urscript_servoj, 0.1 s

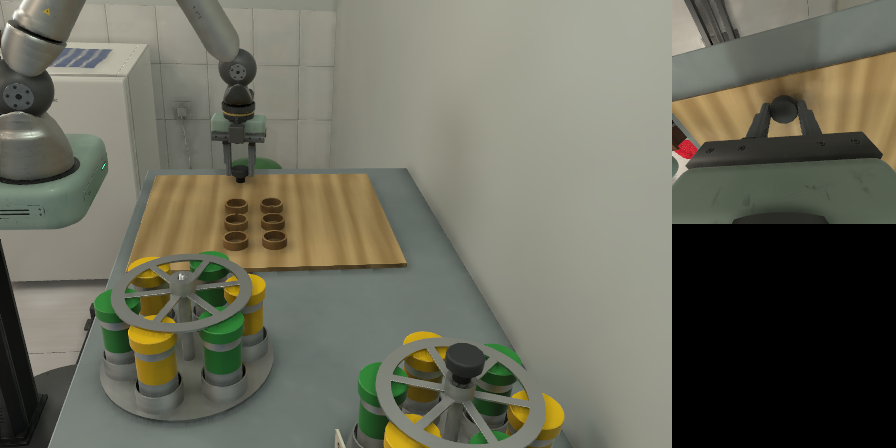R joints -15 26 -8 125 7 30 -81, 443 56 888, 0 0 -100, 99 -12 0, 38. Torso joints 529. Base. Camera 469 -1188 1414, 14 87 -47, 99 -13 5
servoj([-0.2533, 0.4464, -0.1315, 2.1840, 0.1145, 0.5193, -1.4115])
rq_move(167)
set_torso([0.529])
set_base([0.000, 0.000, 0.0000])

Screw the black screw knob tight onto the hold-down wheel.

servoj([-0.2537, 0.4438, -0.1318, 2.1842, 0.1135, 0.5216, -1.4108])
rq_move(190)
set_base([0.000, 0.000, 0.0001])
